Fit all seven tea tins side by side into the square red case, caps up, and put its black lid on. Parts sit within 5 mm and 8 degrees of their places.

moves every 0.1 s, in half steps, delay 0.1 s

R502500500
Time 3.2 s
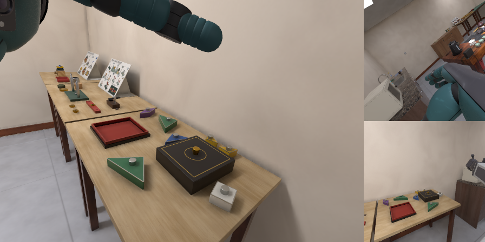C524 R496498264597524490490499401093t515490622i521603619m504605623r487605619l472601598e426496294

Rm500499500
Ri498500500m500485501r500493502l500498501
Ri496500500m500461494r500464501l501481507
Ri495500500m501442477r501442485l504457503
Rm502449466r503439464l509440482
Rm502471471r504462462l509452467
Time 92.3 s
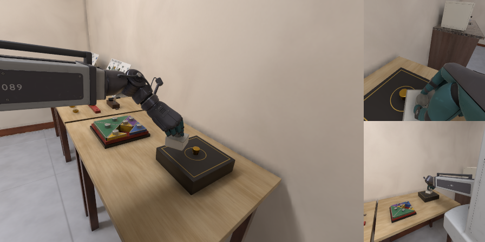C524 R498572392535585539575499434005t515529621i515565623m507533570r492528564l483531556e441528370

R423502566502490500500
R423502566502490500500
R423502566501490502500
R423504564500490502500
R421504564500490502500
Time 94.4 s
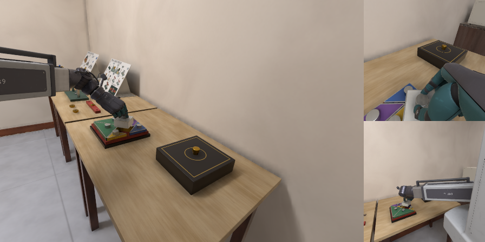C524 R436583441523585547590500456005t515529621i515565623m507533570r492528564l483531556e394537403

R503510497
R503508497
R500508498
R500510498
R502510499498500500500
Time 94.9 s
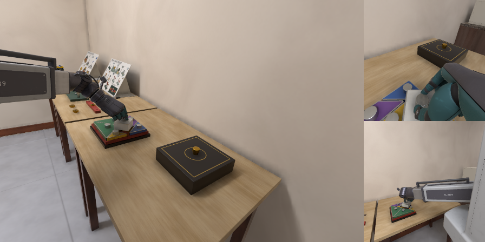C524 R435586441523585547590500456005t515529621i515565623m507533570r492528564l483531556e394539402

R502510499
R502510499
R502510499
R502510499
R502508499t503516495
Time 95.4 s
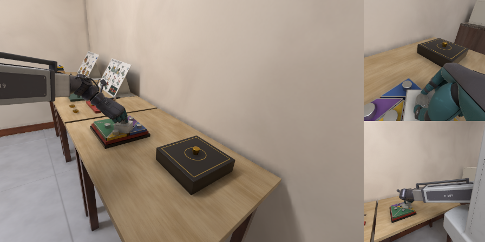C524 R435589441523586546590499456005t515529621i515565623m507533570r492528564l483531556e394542403

R502508499
R504510499
R504510499
R502510499
R502510499
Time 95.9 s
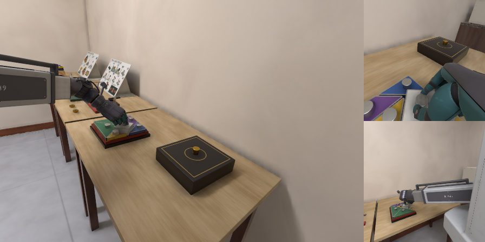C524 R436592441523586546590499456005t516529622i515564623m507533570r492528564l483531556e394544403

R502510500
R502510500
R502510499
R502508499
R502508499
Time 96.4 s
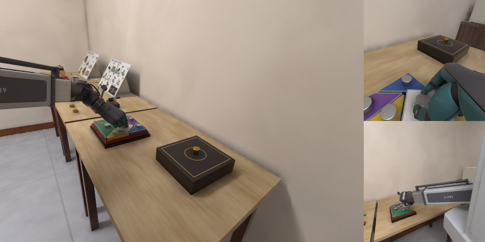C524 R436595441523586546590499456005t516529622i515564623m507533570r492528564l483531556e394547403

R502510499
R502510500
R502510500t501517495
hold
hold
